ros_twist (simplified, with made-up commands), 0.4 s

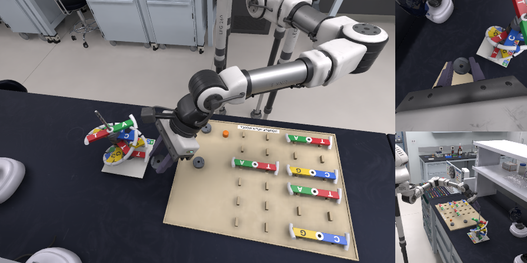R 818 -240 198, 39 -52 -76, -80 -60 1, 38. Base. Camera 1009 -79 668, -52 -14 -84, -17 98 -6

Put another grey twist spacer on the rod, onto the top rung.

twist: {linear: {x: -0.096, y: -0.165, z: 0.156}, angular: {x: 0.00, y: 0.01, z: -0.54}}
gripper: {position: 0.028}
cmd_vel: {linear: {x: 0.000, y: 0.000}, angular: {z: 0.000}}
